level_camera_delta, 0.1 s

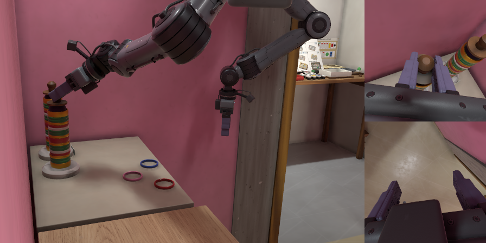R 185 480 1514, 0 100 0, 16 0 99, 94. L -352 277 1152, -81 57 13, 15 0 99, 27. Base. Camera 519, 1 29 96, 100 -3 0

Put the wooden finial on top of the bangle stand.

R500500500 L500500500500500500523 B500500500
